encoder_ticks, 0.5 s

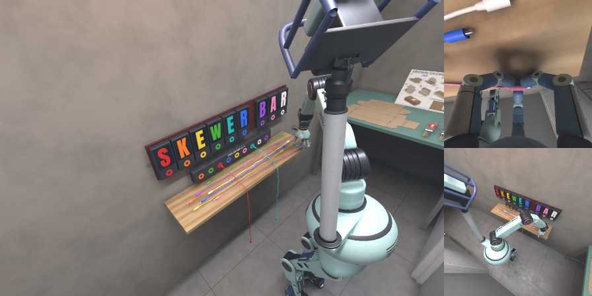R joints 42 48 88 9 38 82, 389 -385 807, 0 0 -100, -66 -75 0, 13, tips 0 -14 132, 12 6 131, -14 8 132. Torso joints 271. Base. Camera -243 711 1661, 68 -47 -56, -62 -78 -10
2531,2590,3055,2147,2482,2986,13,0,-14,132,12,6,131,-14,8,132,271,0,0,2048

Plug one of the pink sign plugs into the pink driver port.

2531,2597,3056,2149,2474,2989,0,0,-12,130,10,7,131,-9,3,128,271,0,0,2048
